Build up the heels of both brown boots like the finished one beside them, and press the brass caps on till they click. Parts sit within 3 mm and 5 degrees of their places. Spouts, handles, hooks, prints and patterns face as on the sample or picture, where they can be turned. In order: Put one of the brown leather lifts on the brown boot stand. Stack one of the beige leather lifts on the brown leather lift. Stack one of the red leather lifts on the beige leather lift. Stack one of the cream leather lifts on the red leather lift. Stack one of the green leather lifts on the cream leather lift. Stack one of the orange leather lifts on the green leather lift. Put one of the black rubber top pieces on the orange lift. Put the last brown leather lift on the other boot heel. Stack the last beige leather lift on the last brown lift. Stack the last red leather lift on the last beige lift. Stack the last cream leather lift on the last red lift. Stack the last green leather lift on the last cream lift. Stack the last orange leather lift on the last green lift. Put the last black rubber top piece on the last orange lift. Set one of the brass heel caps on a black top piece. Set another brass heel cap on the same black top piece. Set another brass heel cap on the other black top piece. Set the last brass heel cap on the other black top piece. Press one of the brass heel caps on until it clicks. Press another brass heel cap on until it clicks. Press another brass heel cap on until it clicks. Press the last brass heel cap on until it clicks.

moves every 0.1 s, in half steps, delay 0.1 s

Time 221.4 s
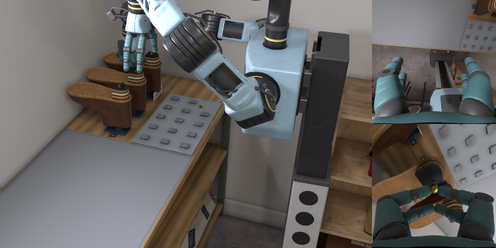C533 R450717688500600500566500424010t519487609i519514609m481508608r481493609e526672684 L471649568500600500526500597112t519566631i519434631m481434631r481566631e504610501

R503498500
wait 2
R501510498
R501522498
R501528498
R501528498
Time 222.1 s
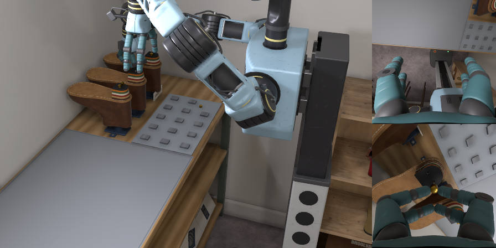C533 R450718688500600500566500424010t519487609i519514609m481508608r481493609e527673684 L471649568500600500526500597112t519566631i519434631m481434631r481566631e504610501

R501522498
R501518498
R501514498
R501512498
hold
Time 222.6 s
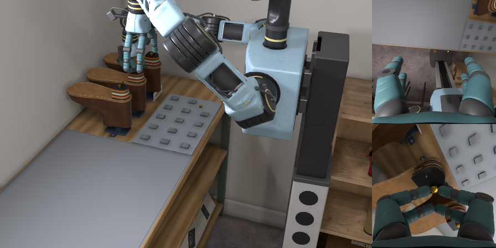C533 R450723688500600500566500424010t519487609i519514609m481508608r481493609e527674684 L471649568500600500526500597112t519566631i519434631m481434631r481566631e504610501

hold
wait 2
R503500500
R503502500t500501500i500500501
Rt500498500i500502500m500502500r500498500
R504498498t500495500i500505500m500505500r500495500
